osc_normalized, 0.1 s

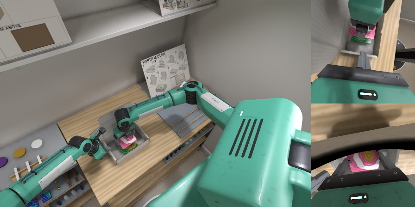R 552 18 906, 0 -1 -100, 6 -100 1, 95. L 530 132 934, 3 -50 -86, -100 -7 0, 0. Base. Camera 112 206 1799, 48 -42 -77, -58 -81 8

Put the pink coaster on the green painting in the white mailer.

[0.003, -0.001, -0.091, 0.000, 0.000, 0.000, -0.58, 0.000, -0.002, 0.000, 0.000, 0.000, 0.000, 1.00, 0.000, 0.000, 0.000]
